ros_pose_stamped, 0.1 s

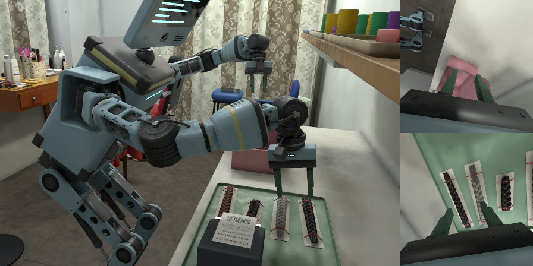R 682 -354 90, 19 -1 -98, -98 8 -19, 63. L 538 317 217, 11 -32 -94, 97 25 3, 40. Base. Camera 604 -1159 484, -20 93 -31, 97 22 4
right_pose: {position: {x: 0.6815, y: -0.3537, z: 0.0896}, orientation: {x: -0.675, y: 0.732, z: -0.068, w: 0.064}}
right_gripper: {position: 0.0632}
left_pose: {position: {x: 0.5383, y: 0.3174, z: 0.2174}, orientation: {x: 0.606, y: 0.777, z: -0.091, w: 0.144}}
left_gripper: {position: 0.0402}
base: {forward: 0.0000, left: 0.0000, turn_left: 0.000}

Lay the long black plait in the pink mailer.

right_pose: {position: {x: 0.7173, y: -0.3443, z: 0.0816}, orientation: {x: -0.709, y: 0.698, z: -0.072, w: 0.072}}
left_pose: {position: {x: 0.5384, y: 0.3173, z: 0.2175}, orientation: {x: 0.606, y: 0.777, z: -0.091, w: 0.145}}
base: {forward: -0.0001, left: -0.0001, turn_left: 0.000}
